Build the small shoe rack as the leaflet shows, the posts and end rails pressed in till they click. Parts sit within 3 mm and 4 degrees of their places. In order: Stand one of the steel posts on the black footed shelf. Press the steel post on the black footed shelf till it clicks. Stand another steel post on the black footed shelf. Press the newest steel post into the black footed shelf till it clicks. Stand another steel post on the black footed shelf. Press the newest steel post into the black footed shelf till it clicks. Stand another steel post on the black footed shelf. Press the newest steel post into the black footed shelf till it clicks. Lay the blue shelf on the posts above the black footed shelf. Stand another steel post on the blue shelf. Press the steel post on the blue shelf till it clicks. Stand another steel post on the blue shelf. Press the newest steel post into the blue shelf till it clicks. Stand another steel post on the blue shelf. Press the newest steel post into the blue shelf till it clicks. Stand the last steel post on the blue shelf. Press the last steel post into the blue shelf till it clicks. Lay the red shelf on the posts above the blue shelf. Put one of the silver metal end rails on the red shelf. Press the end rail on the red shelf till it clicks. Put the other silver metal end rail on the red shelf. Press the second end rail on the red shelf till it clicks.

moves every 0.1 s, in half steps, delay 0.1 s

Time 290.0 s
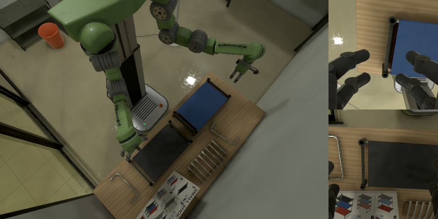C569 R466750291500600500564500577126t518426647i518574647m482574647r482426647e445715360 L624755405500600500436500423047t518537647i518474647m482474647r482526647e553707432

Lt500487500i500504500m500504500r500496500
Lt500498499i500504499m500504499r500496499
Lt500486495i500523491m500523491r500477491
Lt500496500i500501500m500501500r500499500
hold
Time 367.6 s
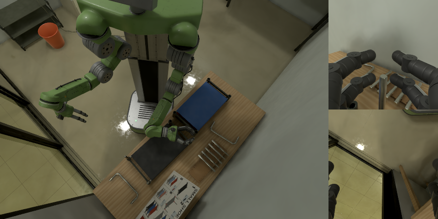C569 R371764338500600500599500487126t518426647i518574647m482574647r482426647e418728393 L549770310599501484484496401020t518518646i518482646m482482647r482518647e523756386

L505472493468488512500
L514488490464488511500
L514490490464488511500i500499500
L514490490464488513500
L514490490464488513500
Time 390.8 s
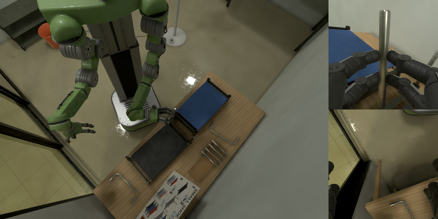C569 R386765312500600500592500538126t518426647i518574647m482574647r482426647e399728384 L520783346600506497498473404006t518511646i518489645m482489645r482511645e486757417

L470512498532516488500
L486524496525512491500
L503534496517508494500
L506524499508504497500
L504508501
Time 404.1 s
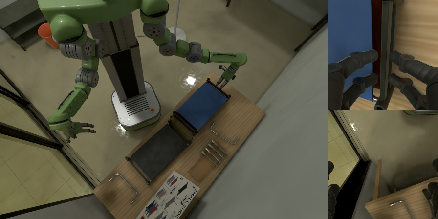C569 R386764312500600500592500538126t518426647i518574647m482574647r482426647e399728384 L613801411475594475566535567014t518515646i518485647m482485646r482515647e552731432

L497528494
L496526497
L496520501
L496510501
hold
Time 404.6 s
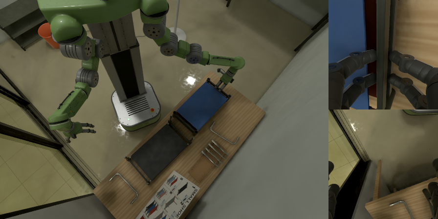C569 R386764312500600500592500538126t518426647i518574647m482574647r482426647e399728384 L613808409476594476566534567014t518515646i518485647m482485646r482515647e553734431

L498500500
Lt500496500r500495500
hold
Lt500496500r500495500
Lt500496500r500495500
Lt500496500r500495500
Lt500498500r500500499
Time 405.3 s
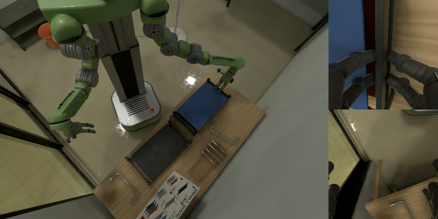C569 R386764312500600500592500538126t518426647i518574647m482574647r482426647e399728384 L613808409476594475566534567009t518510647i518484647m482484647r482510647e553734431

Lt500486493i500523489m500523489r500478488
Lt500473482i500543472m500543472r500461471
Lt500464472i500552456m500552456r500451455
L498496502500500500500m500550457r500453456
Lt500467474r500454458
Lt500467475r500454459
hold
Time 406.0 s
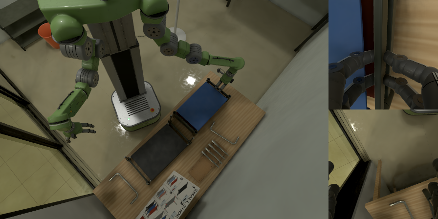C569 R386764312500600500592500538126t518426647i518574647m482574647r482426647e399728384 L613808409476594476566534567003t518506644i518486646m482486646r482506644e553734431

hold
L498492500
L498484500
L498474502
L498464502
L498450502
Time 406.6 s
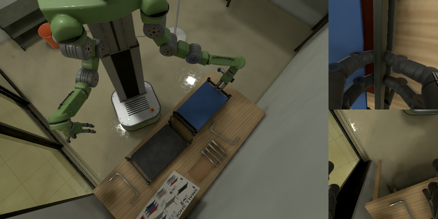C569 R386764312500600500592500538126t518426647i518574647m482574647r482426647e399728384 L613805409477594476566533567003t518506644i518486646m482486646r482506644e552733431

L498436502
L498428502t500468476i500551456m500551456r500455461
L498428500
L498434500e506474501
L498446502
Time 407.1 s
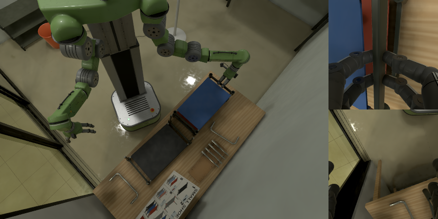C569 R386764312500600500592500538126t518426647i518574647m482574647r482426647e399728384 L613789409477595477567532567003t518505644i518485646m482485646r482505644e551729431

L496466501
L498484502t500469478i500552454m500552455r500456463
hold
hold
L496496501497500504500
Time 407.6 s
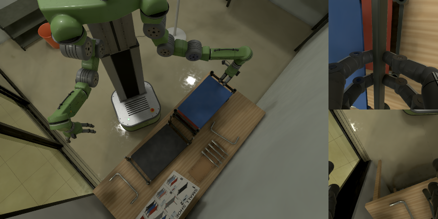C569 R386764312500600500592500538126t518426647i518574647m482574647r482426647e399728384 L613783410477594477567533567003t518505644i518485646m482485646r482505644e551726431

hold
Lm500552454
R499494494499498506500t500505500i500495500m500495500r500505500 L501486496491500507500
R505482478496492518500t500511500i500489500m500489500r500511500 L504466486482500516500
R513470461492486527500t500511500i500489500m500489500r500511500e511500475 L513438467479498517500
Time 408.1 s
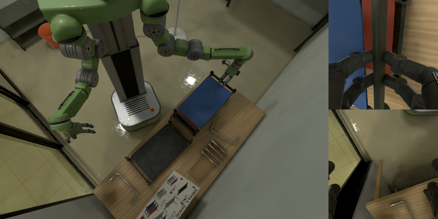C569 R386764312498600500592502538126t518427647i518573647m482573647r482427647e399728383 L613783409475594475566535566003t518505644i518485646m482485646r482505644e552725431

R517462450491484537500t500510499i500489499m500489499r500511499e515508464 L520412446484496514500t500470478r500456464
R518460444490482541500t500507500i500489500m500489500r500511500e522508461 L524396431488496511500i500552452
R518458442488480541500t500505500i500489500m500489500r500511500 L523392422491496507500i500552454r500457465e539424469
R518458444488480541500t500505500i500488500m500488500r500512500e515500482 L521392422491496505500i500552453m500552453e533436466
R517458448486480542500t500506500i500489500m500489500r500511500e516494488 L519392422492496503500e531438464
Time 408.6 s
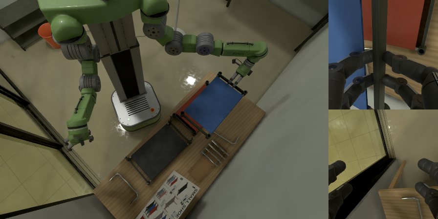C569 R391753297464593488578537551094t518443647i518553647m482553647r482447647e404728375 L619758392467587463560549563003t518505644i518485646m482485646r482505644e563706427

R517454448486480542500t500508500i500489500m500489500r500511500 L515392419494496503500e528432461
R517456450486480541500t500508500i500495500m500495500r500505500e516498486 L510396417494496503500e524436457
R517458450485478538500t500509500i500495500m500495500r500505500 L498402411494496503500t501470479i500552452m500552452r500457466
R517458450483476538500t500509500i500496500m500496500r500504500 L487406407494498503500i500552453m500552453
R517458452481476538500t500499500i500499500m500499500r500501500e512510498 L464422406494498503500i500552452m500552452e490468452
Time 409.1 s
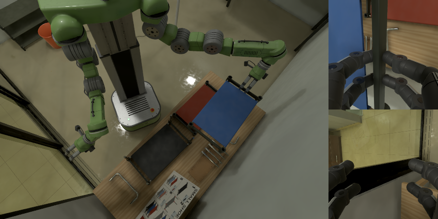C569 R395741283437571468548567557070t518455647i518541647m482541647r482459647e411727370 L623732369467585459557552564003t518505644i518485646m482486646r482505644e569690416

R516458456481474538500t500512499i500478496m500478496r500522496 L442442405
R518458460481474536500t500502500i500498500m500498500r500502500 L417472414
R515458462481474536500t500504500i500502500m500502500r500498500 L399500426498502502500
R515460464479472533500t500499500 L389524440500502502500
R515462466479470533500 L386540452500502502500
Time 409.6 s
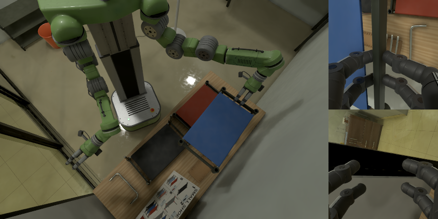C569 R400730271429544445513585551056t518462647i518533646m482533646r482467646e414730371 L607724348468585458557553563003t519505644i518485646m482486646r482505644e559689405

R514464470479470533500 L384552462500504502500t500471480r500457467
R516464472480468531500 L383560468500504502500
R516466474480468531500 L384566474502504502500
R515468476480468531500 L386570478502504502500
R513472480480466530500 L388572480502506502500
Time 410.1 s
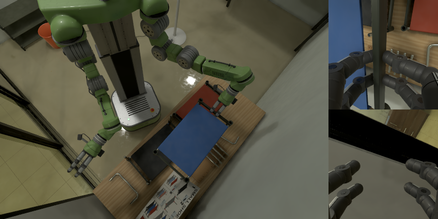C569 R405719261441509420472591531060t518462646i518538646m482538646r482462646e412737377 L575739336468587462559550564003t518505644i518485646m482486646r482505644e537706404

R513476482480466530500 L389574483502506502500
R514478486482464528500 L389574485502504502500i500552451m500552451r500457468
R514480488482464528500 L391574485500504502500
R514484490482464528500 L403570487500504502500
R513488492482464528500 L423566489
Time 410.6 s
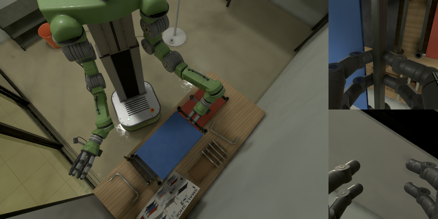C569 R411713256469483407444583503060t518462646i518538646m482538646r482462646e406742385 L546759331468588465562547563003t518505644i518485646m482486646r482505644e518722408

R515494496482462528500e492510511 L448550493500502502500e477544507
R514498498482462528500 L476526497
R516504500484462528500
R514506504486462528500 L500498502
R513512506486460526500e490542486 L500498502497500504500t500472481i500552450m500552450r500458469
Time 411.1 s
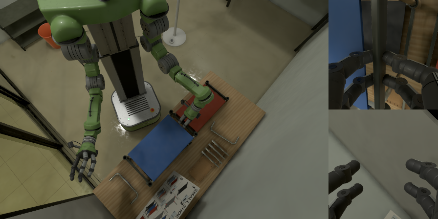C569 R415711255503466406430567474060t518462646i518538646m482538646r482462646e403749388 L538768330468589467563546563003t518505644i518485646m482486646r482506644e512730410

R513514508486460526500
R512516514484460528500
R512526514486460528500 Li500552449
R512532514488460527500
R512536516488460529500
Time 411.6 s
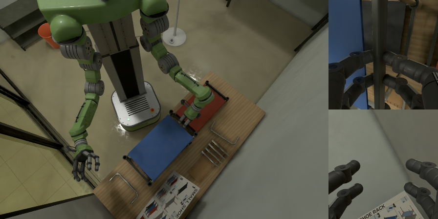C569 R420717257543462418431545443060t518462646i518538646m482538646r482462646e401756383 L538768330467588467562547563003t518505644i518486646m482486646r482506644e512730410

R512542518490460529500
R513546520490462529500
R513548522490462529500
R513550524492462529500
R513554524492462531500
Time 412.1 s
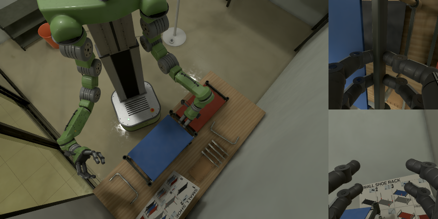C569 R425730263579471445449521416060t518462646i518538646m482538646r482462646e396755373 L538768329467588467562547563003t518505644i518486646m482486646r482506644e512730410

R515556524492460531500 Lt500472482i500552448m500552449r500458470
R515556524492460531500
R515556524492462531500
R513550524492468527500
R511542520495474522500
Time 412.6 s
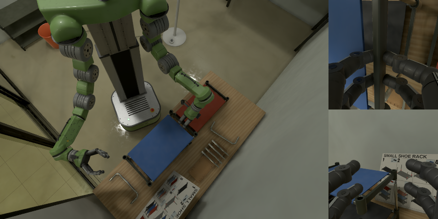C569 R428744269596489474474505403060t518462646i518538646m482538646r482462646e390750359 L537768329467588467562547563003t518505644i518486646m482486646r482506644e512730410

R508526515498482516500
hold
R501500504
hold
Lm500552448r500459471
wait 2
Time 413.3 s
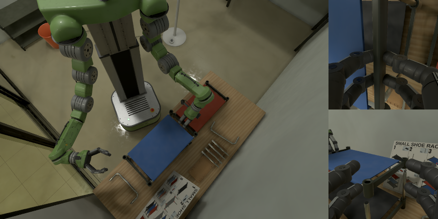C569 R430751272599500487487500401060t518462646i518538646m482538646r482462646e389747354 L537768329467588467562547563003t518505644i518486646m482486646r482506644e512730410

R501496504
hold
R501496504
hold
hold
L499498494496506501500t500472483i500552447m500552447r500459472
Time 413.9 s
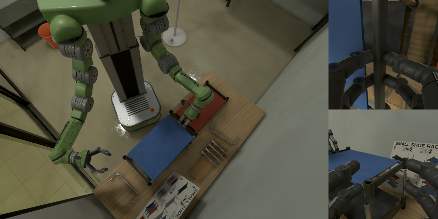C569 R430750272599500487487500401060t518462646i518538646m482538646r482462646e389747354 L537768329467588467562547563003t518505644i518486646m482486646r482506644e512730410

L498500488495510503500
L497500490497508504500
hold
Lt500471481r500458470
hold
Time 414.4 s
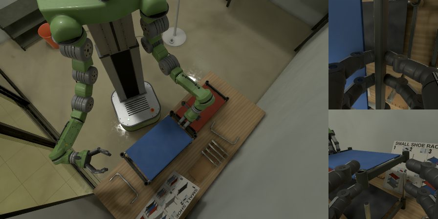C569 R430750272599500487487501401060t518462646i518538646m482538646r482462646e389747354 L537769327465588468565547559003t518507645i518487646m482487646r482507645e514729408

hold
Lm500550449r500456468
L500498502498500500500
L500498500503498496500
L500496500505498493500
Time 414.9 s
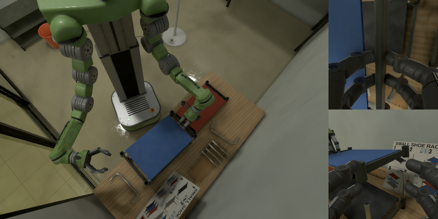C569 R430750272599500487487500401060t518462646i518538646m482538646r482462646e389747354 L537769327466588468566547559003t518507645i518487645m482487645r482507645e514730408

L500494500507498491500
L498496500507500491500
L498496500507500493500
hold
L500496502500498500500
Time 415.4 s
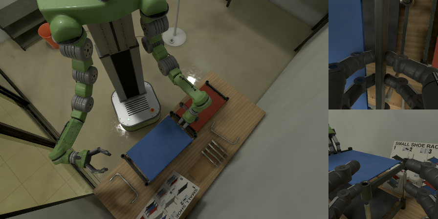C569 R430750272599500487487500401060t518462646i518538646m482538646r482462646e389747354 L537769327475594476569535564003t518507645i518487645m482487645r482507645e512728406

hold
hold
L501504504496502501500
L499512504
L499510504498502502500
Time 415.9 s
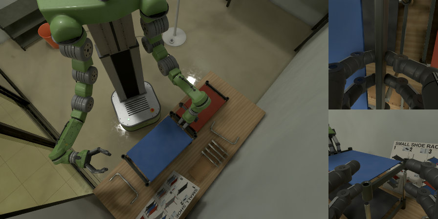C569 R430750272599500487487500401060t518462646i518538646m482538646r482462646e389747354 L537769327476594476569534564003t518507645i518487645m482487645r482507645e512728406

L499504504
L500506502
L500514502
L500518502498500502500
L502518502
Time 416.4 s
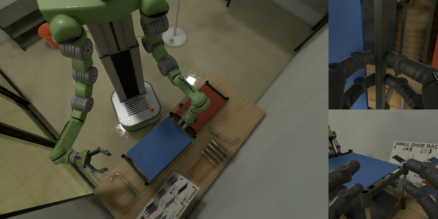C569 R430750272599500487487500401060t518462646i518538646m482538646r482462646e389747354 L537773327476594476570534563003t518507645i518487645m482487645r482507645e512730406

L501518504500500500500
L500516502500500498500
L500510502
hold
hold
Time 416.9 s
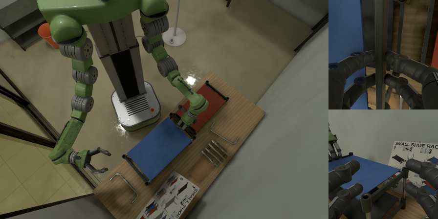C569 R430750272599500487487500401060t518462646i518538646m482538646r482462646e389747354 L537777327478595477570532564003t518507645i518488645m482488645r482507645e511732406

L500496502
L500496502500500500500t500476487i500543465m500543465r500465479
L501496504t500491496i500518491m500518491r500487494
L505496507t500501500i500500501m500500501r500499500
Li500499500m500499500r500501500
Lt500502499i500499499m500499499
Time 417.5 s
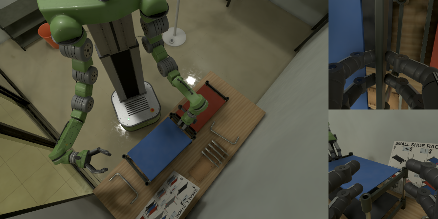C569 R430750272599500487487501401060t518462646i518538646m482538646r482462646e389747354 L537777327478595478570531564006t518508646i518486646m482486646r482508646e511732406

Li500499499m500499499r500502500
Lt500507500i500496499m500496499r500507500
Lt500508501i500493500m500494500r500511500
R497494504t500503500i500497500m500497500r500503500 L499494504t500507501i500492500m500493500r500509500
R480476513500506500500t500508500i500492500m500492500r500508500 L501478504t500504501i500493501m500493501r500505500
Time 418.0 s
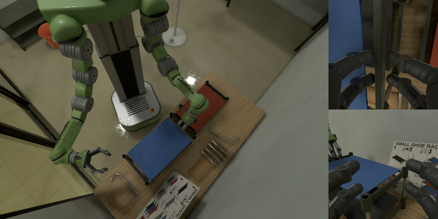C569 R430750272599500487487500401060t518462646i518538646m482538646r482462646e389747354 L538777327478595477570532564017t518515645i518482645m482481646r482514646e512732406

R459456523500512500500t500512500i500488500m500488500r500512500 L503460505t500501501i500499501m500501501r500500501
R443438531498518500500t500512500i500488500m500488500r500512500 L513452508502498498500i500503501
R435428533498520500500t500512500i500488500m500488500r500512500 L525462511505496497500m500505500r500499500
R433426535500522500500t500504499i500493499m500493499r500507499 L548500517507492495500i500505500m500504500
R437430534500520500500t500520492i500471488m500471488r500529488 L568538521511488493500
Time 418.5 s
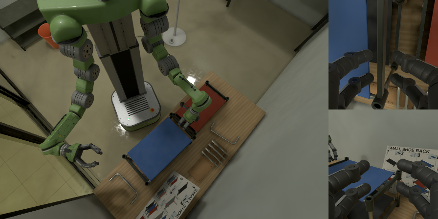C569 R421741276597500477477500403035t518475647i518526646m482526646r482474646e388750363 L539769328479595478570531565024t518518647i518478647m482479647r482518647e513727405

R448442527500516500500t500503500i500497500m500497500r500503500 L576560523513486492500
R461454521500512498500t500510497i500486495m500486495r500514495 L578562523512486489500
R478474513t500521490i500473484m500473484r500527484 L578562523512486489500
R493488507498502500500t500495502i500507503m500507503r500493503 L578562523512484489500
L578562523512484489500
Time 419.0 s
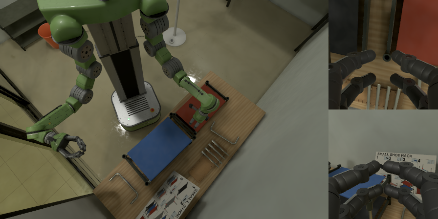C569 R406725283593500462462501407000t518492642i518504640m482505641r482494641e385750369 L559782334487598487563518575020t518518647i518482646m482482647r482518646e520730402

Rt500489504i500515506m500513505r500487505 L577562525512486487500
R500500502 L578562523512486487500
Rt500499501i500503501m500503501r500498501 L574560522512486489500
L562548519509488491500
L546534514505492491500
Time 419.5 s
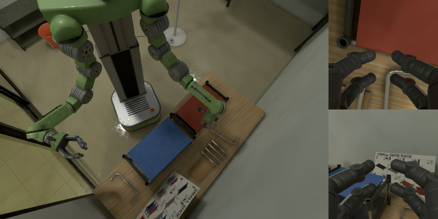C569 R406725283592500462462500408021t518482646i518518646m482518646r482482646e385750369 L580798340496600497554504584020t518518647i518482646m482482647r482518646e529732398

L523518509503496494500
L507506505
hold
hold
hold
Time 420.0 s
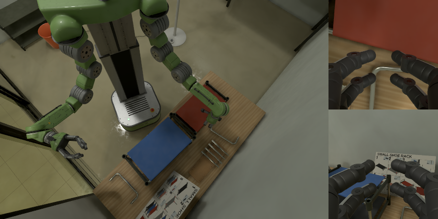C569 R406725283592500462462500408020t518482647i518518647m482518647r482482647e385750369 L586803342499600501550500586020t518518647i518482646m482482647r482518646e532732396

hold
B503502496
B512509485
B525518470
L505504497500500500500 B537525456
